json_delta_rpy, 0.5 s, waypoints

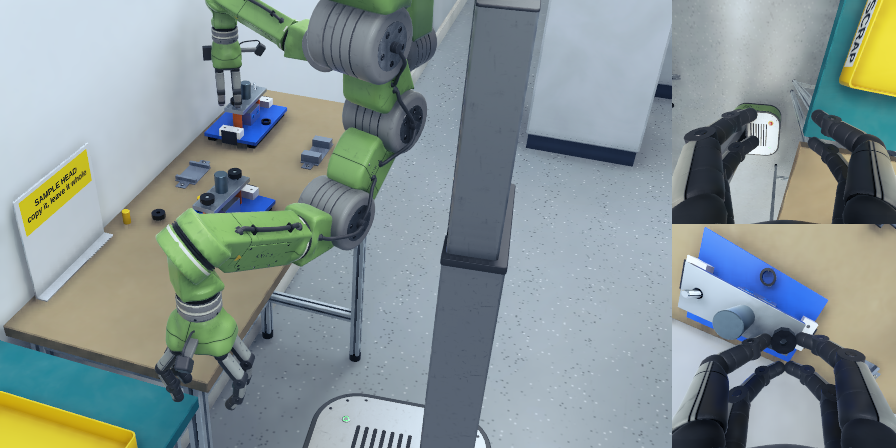R 507 -386 983, 0 0 -100, -39 92 0, 25, tips 18 -21 146, 18 20 147, -18 8 145, -18 -7 145. L 223 504 986, 0 0 -100, 100 6 0, 60, tips 18 38 147, 18 -38 147, -18 -38 147, -18 38 147. Base. Camera -123 1251 1836, 18 -80 -57, -97 -23 2

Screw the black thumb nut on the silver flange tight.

{"right": {"position": {"x": 0.9, "y": 0.2, "z": -0.4}, "rotation": {"roll": 0.0, "pitch": -0.1, "yaw": 0.3}, "grip": 0.26, "thumb": {"thumb_x": 0.0, "thumb_y": -3.4, "thumb_z": 0.0}, "index": {"index_x": 0.0, "index_y": 3.8, "index_z": -0.1}, "middle": {"middle_x": 0.0, "middle_y": 14.6, "middle_z": 1.0}, "ring": {"ring_x": 0.0, "ring_y": -16.1, "ring_z": 0.8}}, "left": {"position": {"x": -0.1, "y": 0.0, "z": 0.0}, "index": {"index_x": 0.0, "index_y": -0.3, "index_z": 0.0}, "middle": {"middle_x": 0.0, "middle_y": -0.3, "middle_z": 0.0}, "ring": {"ring_x": 0.0, "ring_y": 0.3, "ring_z": 0.0}}}
